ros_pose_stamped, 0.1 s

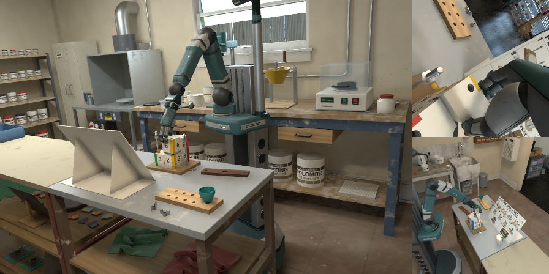R 513 143 972, 6 -21 -98, 83 56 -7, 35, tips 16 22 124, 24 74 126, 6 70 125. Base. Camera 1182 1421 1346, -55 -79 -26, -81 59 -8
pose: {position: {x: 0.5134, y: 0.1425, z: 0.9718}, orientation: {x: 0.463, y: 0.880, z: -0.080, w: 0.075}}
gripper: {position: 0.0355}
thumb: {thumb_x: 0.0156, thumb_y: 0.0217, thumb_z: 0.1239}
index: {index_x: 0.0237, index_y: 0.0744, index_z: 0.1256}
middle: {middle_x: 0.0065, middle_y: 0.0700, middle_z: 0.1250}
base: {forward: 0.0000, left: 0.0000, turn_left: 0.000}

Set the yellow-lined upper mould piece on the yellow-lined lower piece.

pose: {position: {x: 0.5141, y: 0.1410, z: 0.9637}, orientation: {x: 0.464, y: 0.879, z: -0.080, w: 0.076}}
gripper: {position: 0.0209}
thumb: {thumb_x: 0.0182, thumb_y: 0.0448, thumb_z: 0.1178}
index: {index_x: 0.0225, index_y: 0.0606, index_z: 0.1223}
middle: {middle_x: 0.0062, middle_y: 0.0578, middle_z: 0.1211}
